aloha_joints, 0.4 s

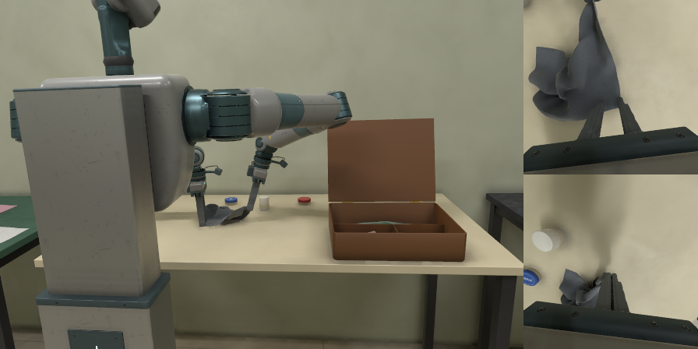R joints 89 40 -112 93 -80 54 -52, 632 -187 64, 0 29 -96, -99 -16 -5, 2. L joints 80 14 -105 87 -99 70 -5, 602 -2 15, 0 -4 -100, -99 -16 0, 33. Torso joints 749. Base. Camera -830 -437 535, 96 13 -23, 13 -99 -4
[1.396, 0.241, -1.833, 1.512, -1.728, 1.217, -0.091, 0.26, 1.546, 0.698, -1.949, 1.623, -1.404, 0.950, -0.909, 0.01, 0.749, 0.000, 0.000, 0.000]

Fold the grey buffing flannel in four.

[1.390, 0.239, -1.836, 1.505, -1.732, 1.212, -0.094, 0.21, 1.545, 0.696, -1.948, 1.619, -1.401, 0.951, -0.912, 0.02, 0.749, 0.000, 0.000, 0.000]
